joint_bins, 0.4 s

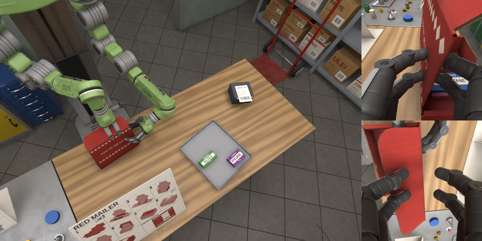R joints -27 26 87 3 50 -139 75, 562 35 1108, 14 1 -99, 99 7 14, 35, tips 18 -25 146, 18 26 146, -18 26 146, -18 -25 146. L joints 14 9 69 7 110 -120 32, 581 79 992, 7 -94 -34, -100 -7 -1, 3, tips 18 22 143, 18 2 142, -18 -1 143, -18 17 143. Torso joints 724. Base. Camera 1058 38 2009, -38 28 -88, 53 85 4

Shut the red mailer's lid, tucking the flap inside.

130 120 118 131 124 140 120 73 128 128 128 128 128 128 128 128 128 128 127 128 128 127 130 128 128 128 129 0 128 128 128 128 128 128 128 128 128 128 128 128 128 128 128 128
